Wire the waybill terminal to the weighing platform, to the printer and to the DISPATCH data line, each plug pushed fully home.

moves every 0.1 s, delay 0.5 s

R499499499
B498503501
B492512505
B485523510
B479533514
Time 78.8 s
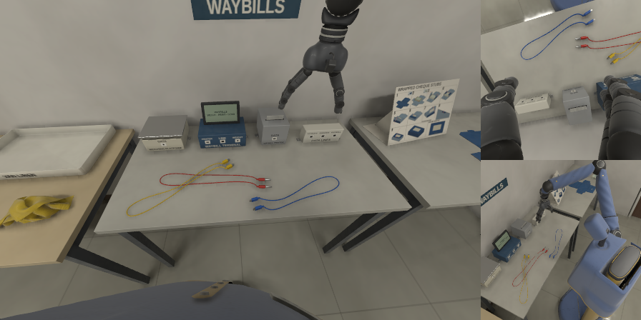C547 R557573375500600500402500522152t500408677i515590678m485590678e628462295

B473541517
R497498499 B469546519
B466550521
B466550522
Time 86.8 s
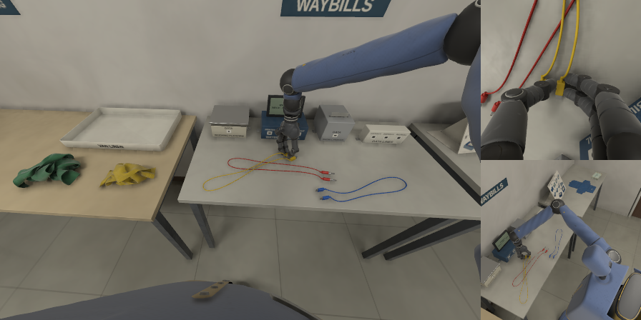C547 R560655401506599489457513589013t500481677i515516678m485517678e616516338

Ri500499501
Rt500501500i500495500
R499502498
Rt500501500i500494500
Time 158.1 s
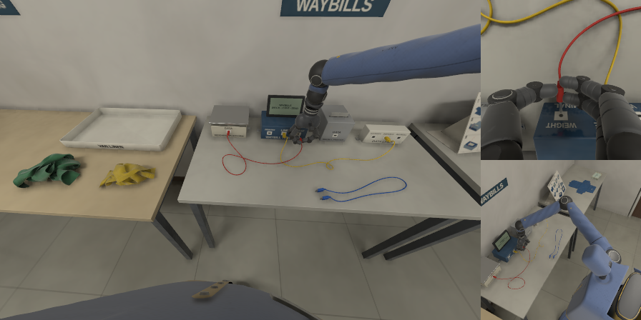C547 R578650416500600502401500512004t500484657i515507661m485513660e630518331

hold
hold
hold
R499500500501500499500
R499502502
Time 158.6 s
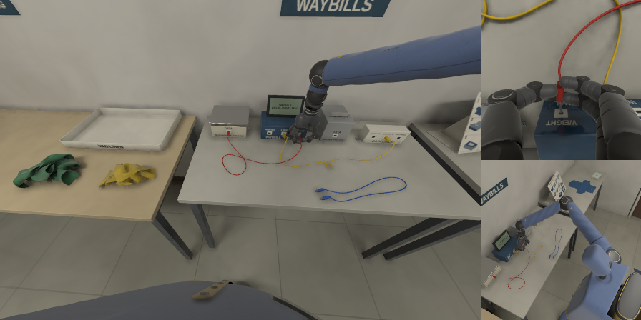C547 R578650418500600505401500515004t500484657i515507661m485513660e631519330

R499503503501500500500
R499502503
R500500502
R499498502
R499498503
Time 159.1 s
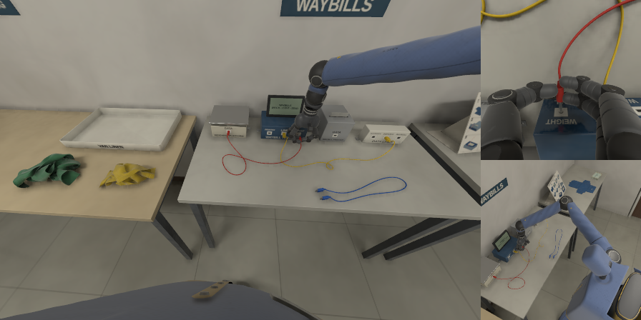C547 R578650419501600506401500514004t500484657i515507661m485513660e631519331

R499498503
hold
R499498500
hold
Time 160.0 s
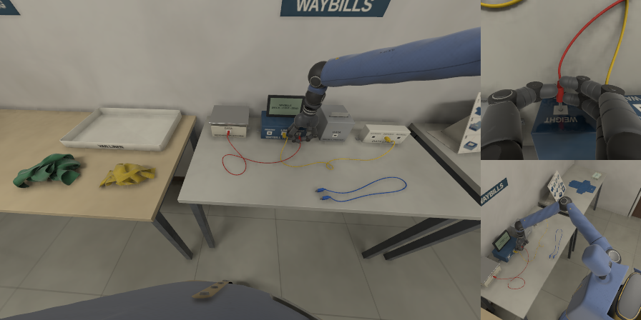C547 R578651421501600507401500514004t500484657i515507661m485513660e630520331

R500500513t500520487i500481487m500481489
R501500515
R501500511
R501500510
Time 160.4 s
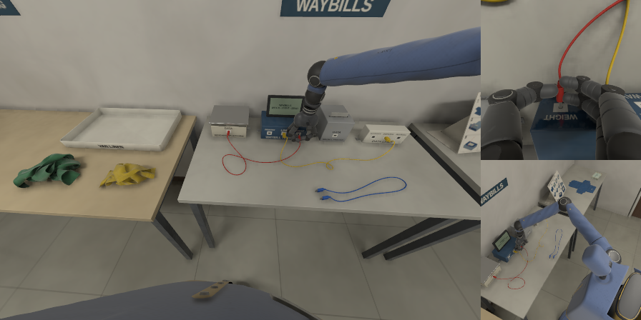C547 R578651423501600507401500514004t500484657i515507661m485514660e629521332

hold
hold
R500500504t500518489i500483489m500483490
R499499500t500508495i500495495m500493495e496499502
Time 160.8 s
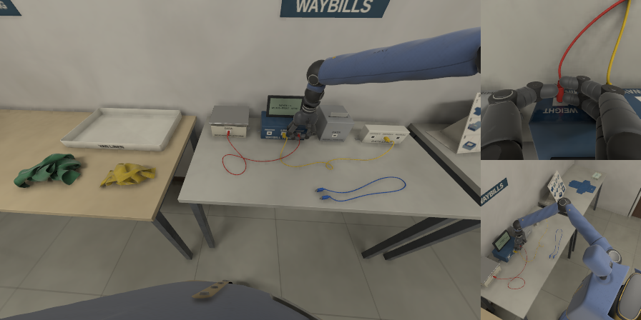C547 R579651427500600508401499513004t500484657i515507661m485513660e628522335

R499499500t500497500i500509498m500504498
R499499500t500493502i500514500m500508500
R498499496500498499500t500492502i500514500m500509500
R498499492501495499500t500494502m500509501
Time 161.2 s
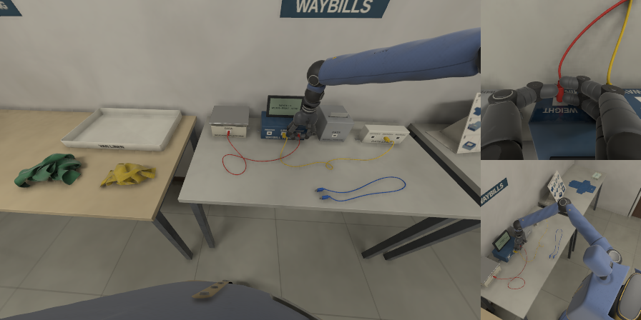C547 R579651427500600508401499512004t500484657i515507661m485513660e628522334

R498499493t500498500i500503500m500505500
R499498496t500501500m500501500
Rt500501500i500499500m500498500
hold
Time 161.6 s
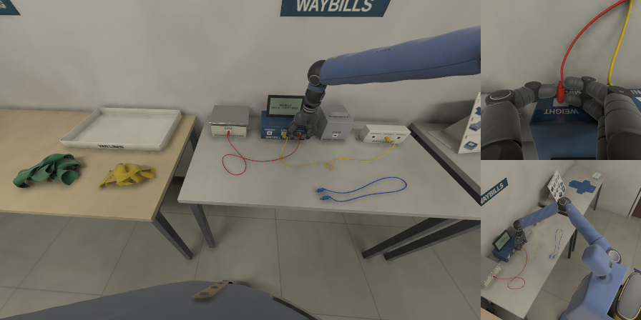C547 R579651425500600508401500511019t500478658i515519660m485519660e628520332

hold
hold
hold
hold
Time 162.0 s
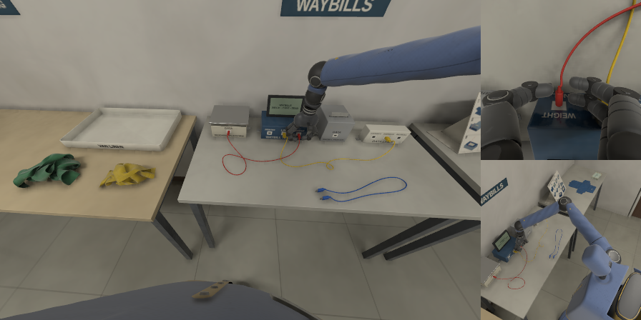C547 R578651423501600509400500509024t500477659i515522660m485523660e629520332

hold
Rt500504500i500495500m500495500
hold
Rt500504500i500495500m500495500
Rt500504500i500495500m500495500
Ri500495500m500495500
Rt500504500i500495500m500495500
Rt500499499i500495500m500500499
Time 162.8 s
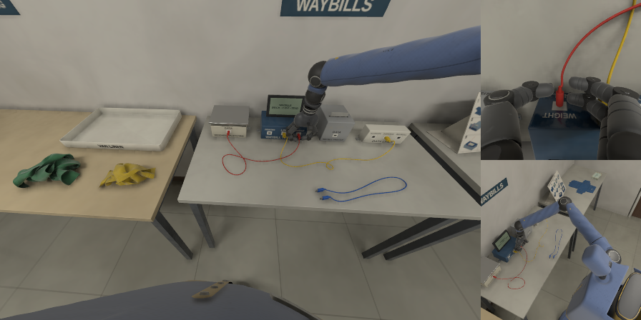C547 R578651423501600509400500509018t500479659i515520660m485519660e629520332

Rt500498499i500495500m500501499
Ri500495500
Rt500509496i500496497m500492497
Rt500516492i500491494m500486494
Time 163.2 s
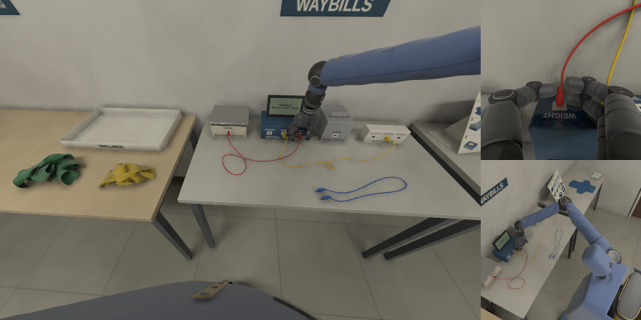C547 R578651423501600509400500509010t500482659i515514660m485515660e629520332

hold
Rt500509496i500494497m500491496
hold
Rm500490496
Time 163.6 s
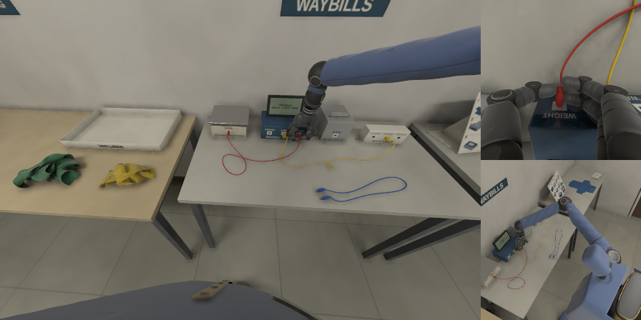C547 R578651423501600509400500509008t500481658i515509660m485515660e629520332

hold
R500498501
R500499504
R500499507t500511494i500492496m500488494
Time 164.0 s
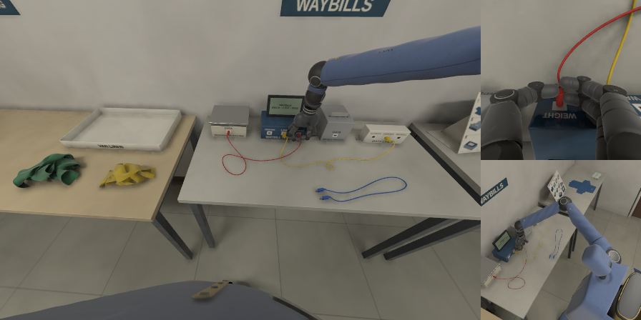C547 R578651423501600509400500509003t500486658i515508659m485514660e629520332

R500499509t500513493i500491495m500486493
R500499510t500515491i500489493m500484492
R500498512t500517490i500488492m500482491
R500498510t500519488i500486491m500480489
R500498504500500500500
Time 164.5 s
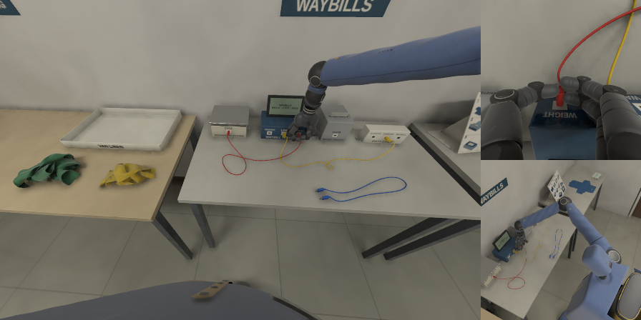C547 R579651424501600509400500509003t500486658i515507659m485514661e629520332

R500498501t500519488
Ri500486491m500479489
R499498502
hold
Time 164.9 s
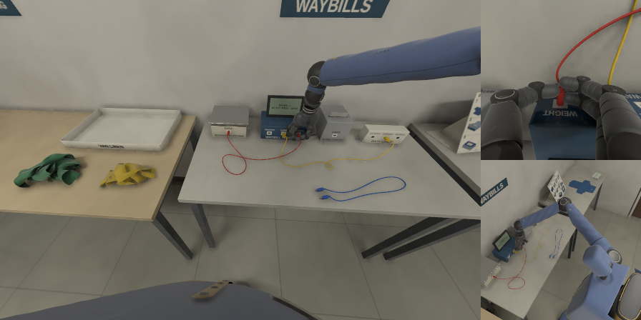C547 R579651426501600509400500508002t500487657i515507659m485514661e628521334

hold
R499498501t500517489i500489492m500482490
R499498499t500505496i500500497m500493495
Rt500491501i500514500m500506498
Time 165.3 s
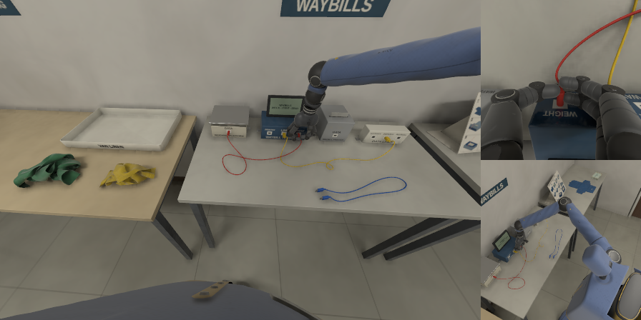C547 R579651425501600509400500508000t500487657i515506659m485514661e629521332

R499497499t500487501i500518501m500510499
R499491497t500486502i500516502m500510500
R499484495t500493501i500508501e500493498
R498481495m500502500e500488496
R498483495t500501500e500492497
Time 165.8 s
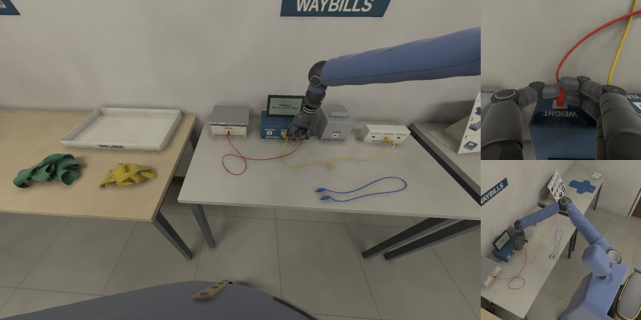C547 R579651424501600509400500508003t500486657i515508659m485515661e629520332

R498489497
R499496499
hold
hold
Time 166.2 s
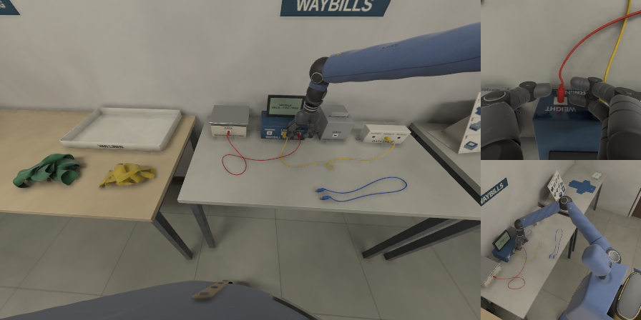C547 R579646423501600509400500509029t500473659i515525660m485525660e630516330

R499493489t500495500i500504500m500504500
R500488477500497500500t500489502i500513504m500512504
R503486463500487500500t500486510i500520517m500520517
R504489453499475500500t500483517i500514515m500514515e523484476
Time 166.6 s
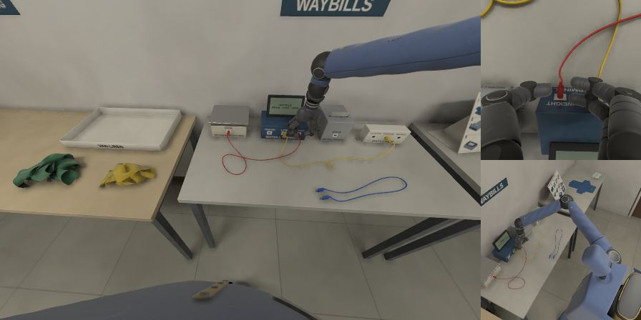C547 R579643422501600509400500508028t500474659i515525660m485525660e630515330

R504493452498467500500i500506509m500506509
R503497454497463500500i500503504m500503504e526501478
R504499454497461499500t500499502e525506480
R504499455497461499500e519497480
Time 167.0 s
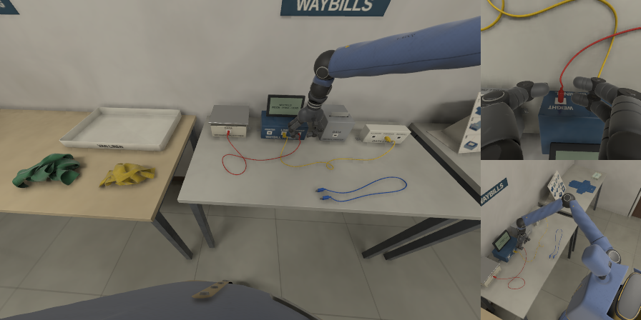C547 R579640413500600509400500500051t500464662i515537667m485537667e637511323

R503498454497461499500e521503480
R503499454498462499500e522508480
R504499454498462498500t500499500e518501481
R503500454498462498500e512494483
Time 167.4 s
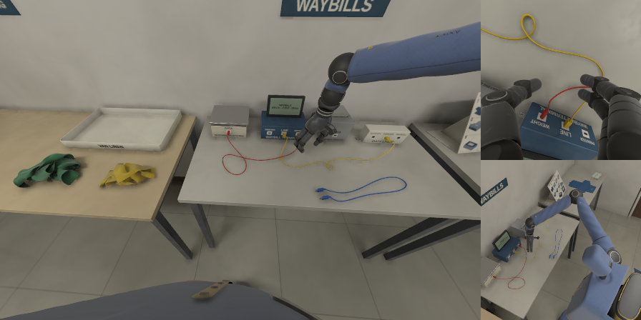C547 R581639395497600506411500455071t500452677i515546677m485545677e645508315

R502506454498462498500e515504484
R502513455499464498500e520520485
R503516464499473499500e518520488
R502514475499482499500
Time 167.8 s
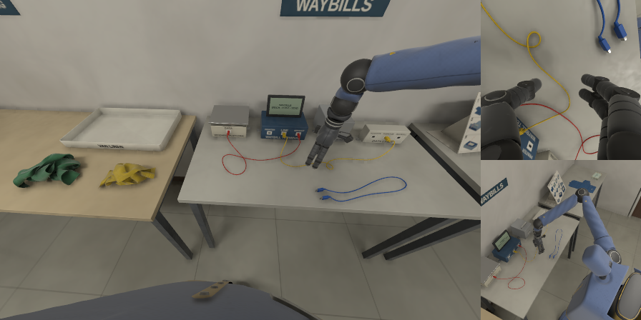C547 R583639375497600502452501412072t500453676i515547678m485547678e655508306

R500507488499491499500
R498501496
R498499499500500500500
R499499499
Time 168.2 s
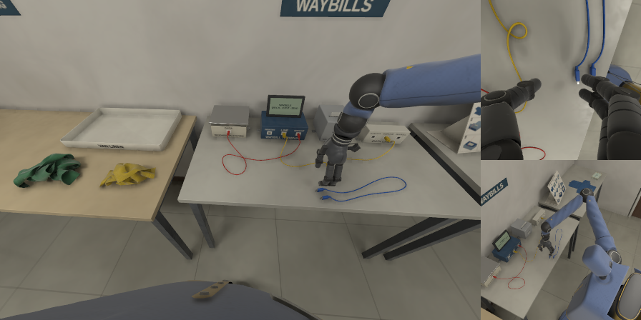C547 R585644354499600500509501400072t500452676i515547678m485547678e663512297

hold
R499499500501500500500
R498503503507498501500
R497508506512497502500
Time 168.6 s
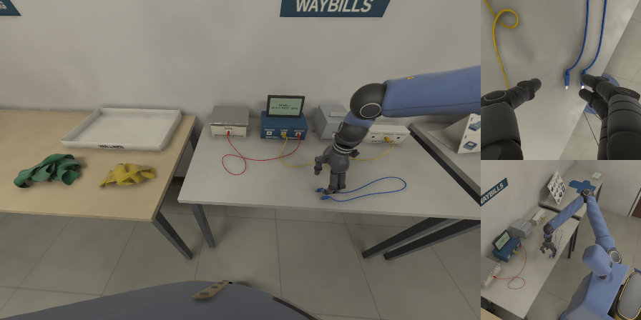C547 R585646351500600500517500401072t500452676i515547678m485547678e664513297

R497512506510498502500
R496515508e509525499
R495510516e503526507
R494502523
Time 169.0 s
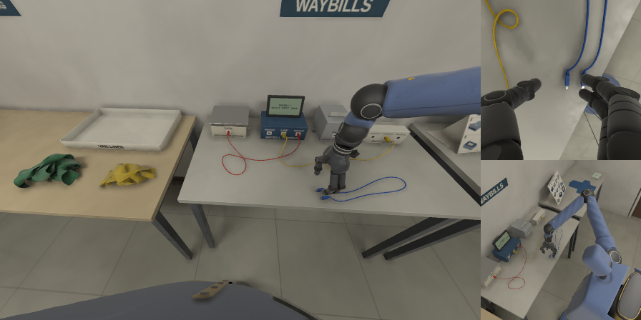C547 R585647351499600504518504402072t500452676i515547678m485547678e666514295

R494491519501500500500
R496484507
R501486486498500499500
R506492468495501499500
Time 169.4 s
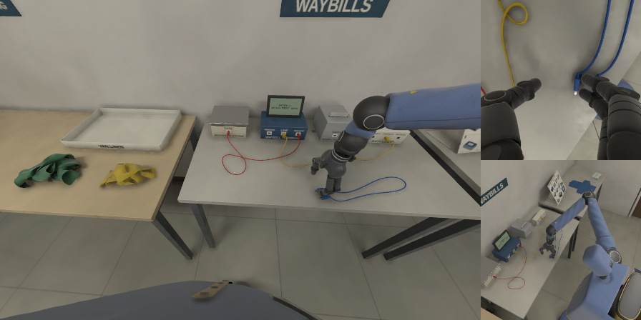C547 R583653357497599513520513403072t500452676i515547678m485547678e668523295

R507497459494502499500e510498484
R508501457493501499500e509497485
R506501463493501498500e507500490
R504500472494501499500e506503492
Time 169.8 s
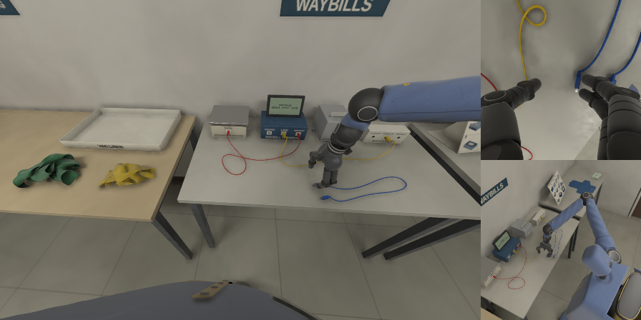C547 R583648359498599512520512403072t500452676i515547678m485547678e667521296

R501500484
hold
R499499499
hold
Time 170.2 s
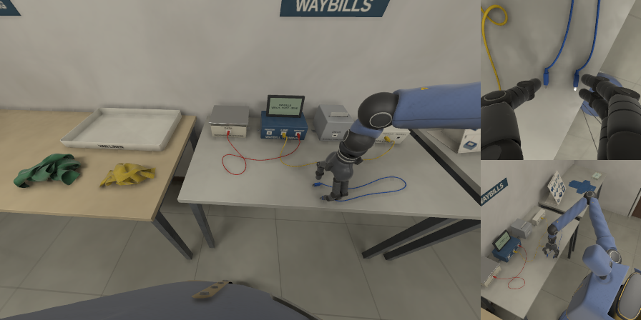C547 R586649342499600503518503402072t500452676i515547678m485547678e671520290

R499499497
R502500489502500500500
R505501480504499500500
R507502470505499500500
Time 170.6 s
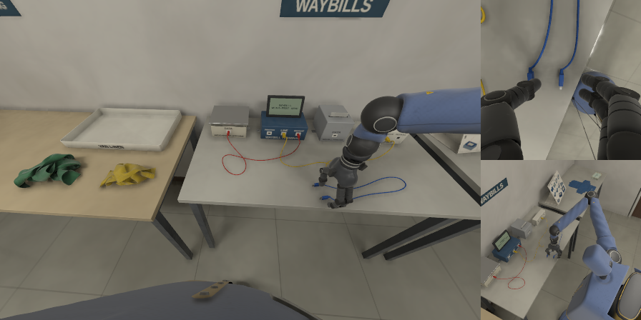C547 R587649338499600500518500402072t500452676i515547678m485547678e672520289

R507503467506499501500
R504507478e513511476
R501511491500500500500
R498507501
